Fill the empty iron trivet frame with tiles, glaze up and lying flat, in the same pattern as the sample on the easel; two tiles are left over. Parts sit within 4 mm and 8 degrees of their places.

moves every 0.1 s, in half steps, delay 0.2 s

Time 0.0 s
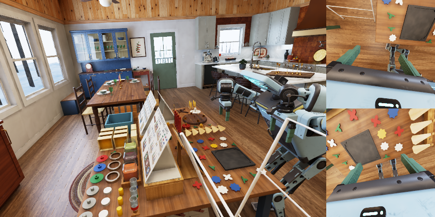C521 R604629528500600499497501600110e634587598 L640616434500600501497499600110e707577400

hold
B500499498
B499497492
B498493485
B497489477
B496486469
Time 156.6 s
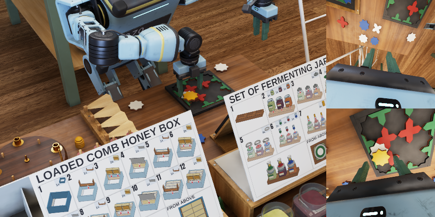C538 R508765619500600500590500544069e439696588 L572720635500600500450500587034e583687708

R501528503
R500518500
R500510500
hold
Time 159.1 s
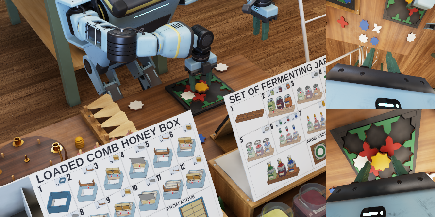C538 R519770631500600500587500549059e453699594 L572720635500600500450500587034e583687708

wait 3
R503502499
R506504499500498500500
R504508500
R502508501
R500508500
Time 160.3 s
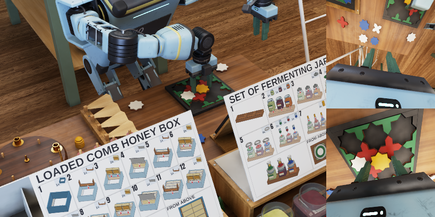C538 R520772631500600500587500550059e454700594 L572720635500600500450500587034e583687708

R500500500500500500505
hold
hold
hold
hold
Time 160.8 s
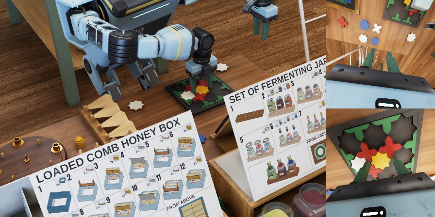C538 R520772631500600500587500550064e454700594 L572720635500600500450500587034e583687708

hold
R495484492500504500500
R488470481500508500505
R468474454500520500500
R448486429500532500500
R439494414500538500500
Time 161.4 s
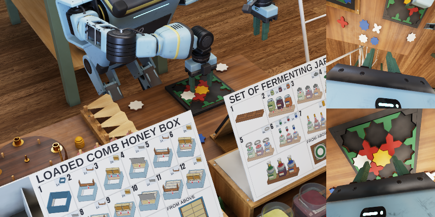C538 R519769629500600500588500547065e452699593 L572720635500600500450500587034e583687708

R438498408500538500500
R436500410500538500500e419498475
R436500410499540502500e416494480
R436500410500540500500e420498485
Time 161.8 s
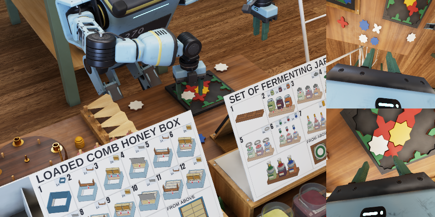C538 R506767611500600500597500522069e435698586 L572720635500600500450500587034e583687708

R436502410500540500500
R438500408499540502500
R440502412501538503500
R448502422500534500500
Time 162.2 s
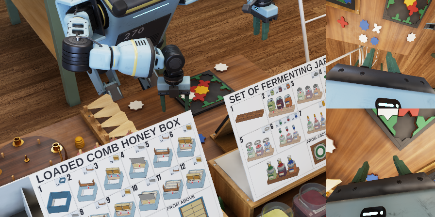C538 R492767591501600500600499492069e417697582 L572720635500600500450500587034e583687708

R455506436500526500500
R470512457499518502500
R484514476499510502500
R494510491
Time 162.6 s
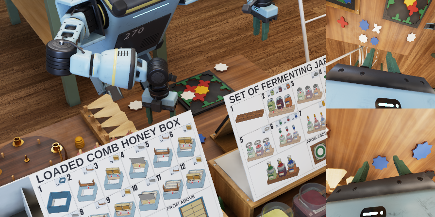C538 R481768574500600501594500467069e405700582 L572720635500600500450500587034e583687708

hold
R500500500
hold
hold
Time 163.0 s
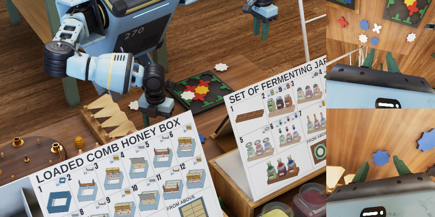C538 R478770571500600500593501463069e404701582 L572720635500600500450500587034e583687708

R500516500498502499500e503500499
R500532500
R500530500
R501520498
hold
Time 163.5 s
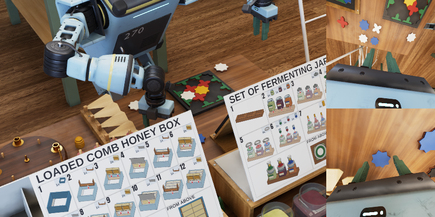C538 R478773571500600499593500462069e404701582 L572720635500600500450500587034e583687708

R500502500
R499500502500500500487
hold
hold
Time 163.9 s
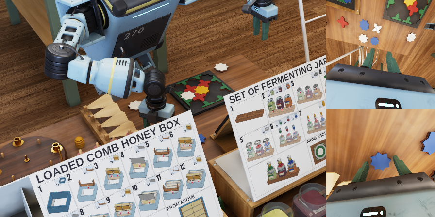C538 R478776571500600500593500462069e404702581 L572720635500600500450500587034e583687708

hold
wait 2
R500480500
R505462503
R523452524500498500500
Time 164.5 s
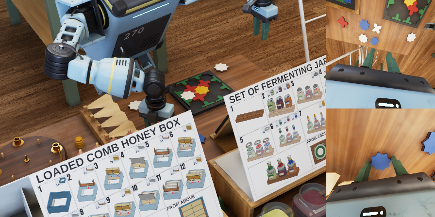C538 R478776571500600500593500462059e404702581 L572720635500600500450500587034e583687708

R543454548500496500500
R561470567500494500500e553478503
R569490577502494501500e571484505
R572500581502494501500e580488508
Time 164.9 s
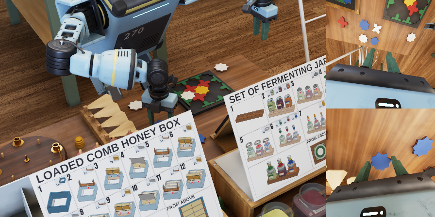C538 R483767576500600500593500464059e407699582 L572720635500600500450500587034e583687708

R573500579500494500500e578492512
R570500580500494500500
R569502577500494500500
R561504567501494498500
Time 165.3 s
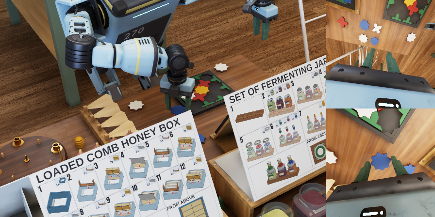C538 R499765593500600500595500468059e424696583 L572720635500600500450500587034e583687708

R547510553501496498500
R527516529
R510520511
R501516503500498500500
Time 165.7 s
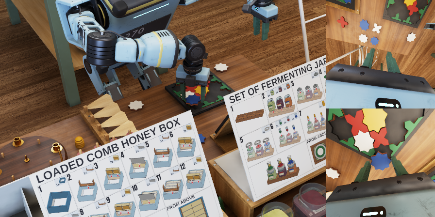C538 R512767608500600500596500472059e439697588 L572720635500600500450500587034e583687708

hold
hold
hold
hold
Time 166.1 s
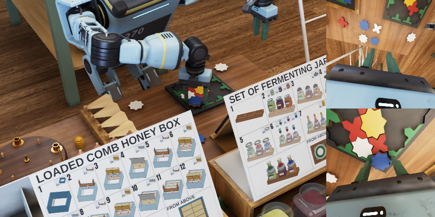C538 R513770610500600500596500473059e441698588 L572720635500600500450500587034e582688708

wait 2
R506502499500502500500
R508504498
R506508499
R501508498
R500510500
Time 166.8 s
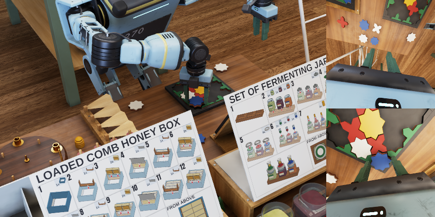C538 R514770610500600500596500472059e442699588 L572720635500600500450500587034e583688708

R500508500
R500506500
hold
hold
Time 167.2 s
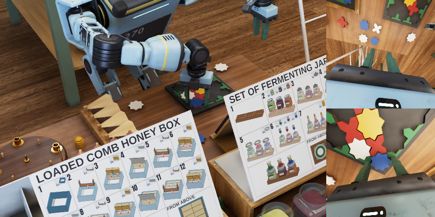C538 R514772609500600500596500472059e442700588 L572720635500600500450500587034e583688708

hold
R500500500500500500505
hold
hold
hold
